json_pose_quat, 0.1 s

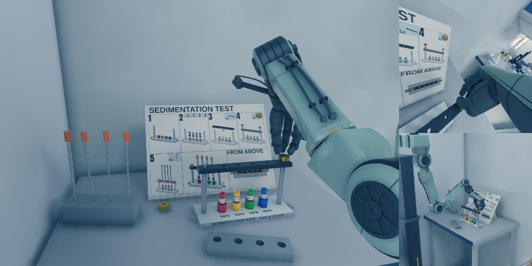R 553 -175 171, 1 -1 -100, 33 -94 1, 5, tips 30 47 146, 31 71 149, 7 72 149, -13 49 74. Base. Camera 57 292 394, 88 -39 -27, -40 -92 2
{"arm": {"position": [0.553, -0.175, 0.171], "rotation": [0.005, 0.986, 0.167, 0.004], "gripper": 0.005, "thumb": [0.030, 0.047, 0.146], "index": [0.031, 0.071, 0.149], "middle": [0.007, 0.072, 0.149], "ring": [-0.013, 0.049, 0.074]}, "base": [0.000, 0.000, 0.000]}

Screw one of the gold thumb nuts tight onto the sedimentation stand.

{"arm": {"position": [0.546, -0.172, 0.178], "rotation": [0.001, 0.970, 0.244, 0.002], "gripper": 0.031, "thumb": [0.018, 0.030, 0.149], "index": [0.032, 0.081, 0.150], "middle": [0.008, 0.082, 0.150], "ring": [-0.013, 0.049, 0.080]}}
